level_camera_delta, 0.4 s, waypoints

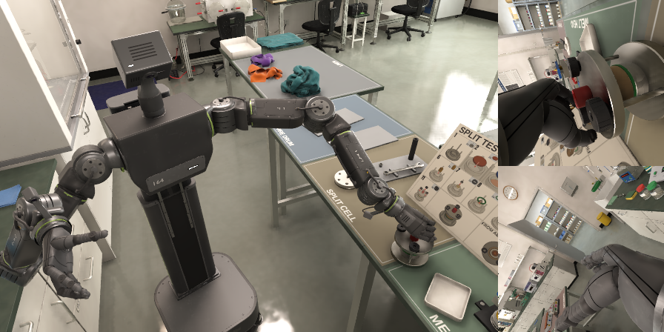R -311 443 347, 98 -4 -18, -16 27 -95, 81, tips 13 -10 103, 18 89 104, 3 90 105, -11 90 102, -24 88 86. L 460 764 637, 81 57 16, -20 0 98, 21, tips 13 -17 104, 12 -63 106, 5 -37 62, -8 -34 55, -18 -33 50. Base. Camera 852, -5 60 80, 100 8 0

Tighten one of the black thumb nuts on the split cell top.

R500500500500500500500 L500492498500500500499t500500500i500503499m500500500r500500501l500500500 B500500500
